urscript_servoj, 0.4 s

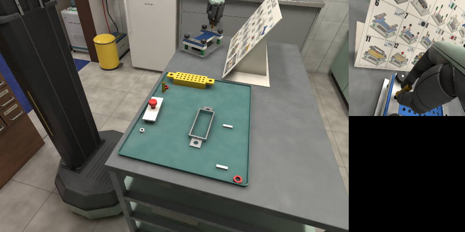R joints -61 44 46 -38 -90 91, 512 523 997, 2 -1 -100, 87 -50 2, 0, tips 20 44 148, 22 69 150, 8 54 76, -14 51 67. Torso joints 817. Camera 704 -603 1370, -24 69 -68, 94 34 1
servoj([-1.0699, 0.7641, 0.7966, -0.6651, -1.5753, 1.5915])
rq_move(255)
set_thumb([0.020, 0.044, 0.148])
set_index([0.022, 0.069, 0.150])
set_middle([0.008, 0.054, 0.076])
set_ring([-0.014, 0.051, 0.067])
set_torso([0.817])

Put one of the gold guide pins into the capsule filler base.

servoj([-1.0922, 0.7603, 0.7736, -0.7238, -1.5654, 1.6304])
set_thumb([0.023, 0.059, 0.143])
set_index([0.024, 0.054, 0.145])
